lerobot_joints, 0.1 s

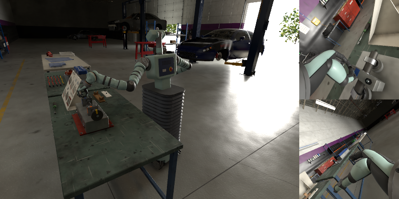R joints -6 73 -23 112 23 35 97, 402 -276 149, 21 98 -5, 98 -20 9, 81, tips 13 -10 103, 18 89 104, 3 90 105. L joints -32 50 70 86 83 -87 29, 120 779 170, 0 0 -100, -57 -82 0, 0, tips 16 -29 90, 17 -45 91, 6 -38 53. Torso joints 227. Base. Camera -1099 1230 666, 66 -64 -38, -69 -72 2
{"right_j1.pos": -6.4, "right_j2.pos": 73.3, "right_j3.pos": -23.2, "right_j4.pos": 111.5, "right_j5.pos": 23.5, "right_j6.pos": 35.1, "right_j7.pos": 97.5, "right_grip.pos": 100, "right_thumb_x.pos": 12.6, "right_thumb_y.pos": -10.3, "right_thumb_z.pos": 103.3, "right_index_x.pos": 17.8, "right_index_y.pos": 89.0, "right_index_z.pos": 104.3, "right_middle_x.pos": 3.4, "right_middle_y.pos": 89.6, "right_middle_z.pos": 105.3, "left_j1.pos": -32.4, "left_j2.pos": 49.9, "left_j3.pos": 69.9, "left_j4.pos": 85.7, "left_j5.pos": 82.7, "left_j6.pos": -87.3, "left_j7.pos": 29.4, "left_grip.pos": 0, "left_thumb_x.pos": 16.1, "left_thumb_y.pos": -28.6, "left_thumb_z.pos": 90.0, "left_index_x.pos": 16.6, "left_index_y.pos": -45.1, "left_index_z.pos": 90.8, "left_middle_x.pos": 5.6, "left_middle_y.pos": -37.8, "left_middle_z.pos": 53.0, "t1.pos": 227.1, "forward.pos": 0.0, "left.pos": 0.0, "turn_left.pos": 0.0}

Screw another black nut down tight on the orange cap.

{"right_j1.pos": -6.4, "right_j2.pos": 73.2, "right_j3.pos": -23.2, "right_j4.pos": 111.6, "right_j5.pos": 23.6, "right_j6.pos": 34.9, "right_j7.pos": 97.5, "right_grip.pos": 100, "right_thumb_x.pos": 12.6, "right_thumb_y.pos": -10.3, "right_thumb_z.pos": 103.3, "right_index_x.pos": 17.8, "right_index_y.pos": 89.0, "right_index_z.pos": 104.3, "right_middle_x.pos": 3.4, "right_middle_y.pos": 89.6, "right_middle_z.pos": 105.3, "left_j1.pos": -32.0, "left_j2.pos": 49.7, "left_j3.pos": 69.4, "left_j4.pos": 85.7, "left_j5.pos": 82.1, "left_j6.pos": -87.0, "left_j7.pos": 29.4, "left_grip.pos": 0, "left_thumb_x.pos": 16.3, "left_thumb_y.pos": -32.9, "left_thumb_z.pos": 88.9, "left_index_x.pos": 16.7, "left_index_y.pos": -41.2, "left_index_z.pos": 89.1, "left_middle_x.pos": 5.6, "left_middle_y.pos": -37.9, "left_middle_z.pos": 52.9, "t1.pos": 227.0, "forward.pos": 0.0, "left.pos": 0.0, "turn_left.pos": 0.0}
